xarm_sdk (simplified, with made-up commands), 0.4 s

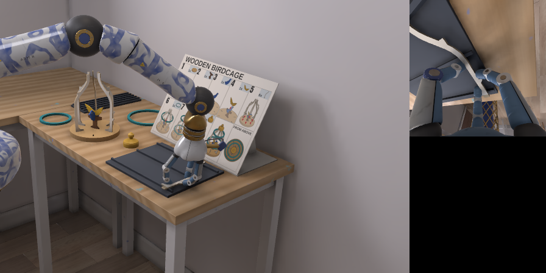R 598 -225 821, -2 17 -99, -77 -63 -9, 37, tips 0 -33 148, 3 2 143, -37 21 147. Base. Camera -170 -1206 1478, 60 70 -38, 78 -63 6
arm.set_servo_cartesian([598.0, -225.3, 820.7, -174.6, 7.9, -50.0])
arm.set_gripper_position(220)
arm.move_thumb(0.0, -33.1, 147.9)
arm.move_index(3.0, 2.3, 143.5)
arm.move_middle(-36.6, 21.4, 147.0)
base.move(0.0, 0.0, 0.0)

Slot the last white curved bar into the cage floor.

arm.set_servo_cartesian([598.1, -225.4, 823.9, -174.7, 7.8, -50.1])
arm.set_gripper_position(205)
arm.move_thumb(0.0, -32.6, 147.9)
arm.move_index(-1.1, -1.2, 140.4)
arm.move_middle(-34.3, 22.2, 147.0)
base.move(-0.2, -0.1, 0.0)
